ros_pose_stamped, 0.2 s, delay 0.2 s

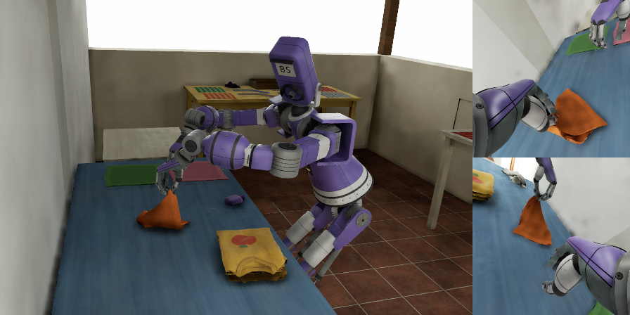R 558 -117 934, 0 0 -100, 77 64 0, 30, tips 15 25 124, 21 69 126, 4 69 125, -12 70 122. L 639 172 965, -1 1 -100, -75 66 1, 0, tips 15 -43 122, 21 -57 125, 4 -59 125, -12 -54 122. Base. Camera 820 1525 1560, -27 -91 -32, -96 27 5
right_pose: {position: {x: 0.5581, y: -0.1171, z: 0.9344}, orientation: {x: -0.423, y: -0.906, z: -0.002, w: 0.002}}
right_gripper: {position: 0.0298}
right_thumb: {thumb_x: 0.0149, thumb_y: 0.0246, thumb_z: 0.1243}
right_index: {index_x: 0.0207, index_y: 0.0695, index_z: 0.1257}
right_middle: {middle_x: 0.0041, middle_y: 0.0692, middle_z: 0.1251}
right_ring: {ring_x: -0.0122, ring_y: 0.0702, ring_z: 0.1216}
left_pose: {position: {x: 0.6390, y: 0.1723, z: 0.9651}, orientation: {x: 0.412, y: -0.911, z: -0.005, w: 0.003}}
left_gripper: {position: 0.0003}
left_thumb: {thumb_x: 0.0153, thumb_y: -0.0425, thumb_z: 0.1220}
left_index: {index_x: 0.0213, index_y: -0.0570, index_z: 0.1247}
left_middle: {middle_x: 0.0038, middle_y: -0.0586, middle_z: 0.1250}
left_ring: {ring_x: -0.0125, ring_y: -0.0537, ring_z: 0.1219}
base: {forward: 0.0000, left: 0.0000, turn_left: 0.000}

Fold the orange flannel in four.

right_pose: {position: {x: 0.5571, y: -0.1117, z: 0.9322}, orientation: {x: -0.424, y: -0.906, z: -0.002, w: 0.002}}
right_gripper: {position: 0.0297}
right_thumb: {thumb_x: 0.0150, thumb_y: 0.0245, thumb_z: 0.1243}
right_middle: {middle_x: 0.0041, middle_y: 0.0693, middle_z: 0.1251}
left_pose: {position: {x: 0.6376, y: 0.1879, z: 0.9614}, orientation: {x: 0.417, y: -0.909, z: -0.004, w: 0.003}}
left_gripper: {position: 0.0000}
left_thumb: {thumb_x: 0.0178, thumb_y: -0.0628, thumb_z: 0.1122}
left_index: {index_x: 0.0205, index_y: -0.0434, index_z: 0.1194}
left_middle: {middle_x: 0.0041, middle_y: -0.0509, middle_z: 0.1215}
left_ring: {ring_x: -0.0125, ring_y: -0.0536, ring_z: 0.1219}
base: {forward: -0.0001, left: -0.0001, turn_left: 0.000}
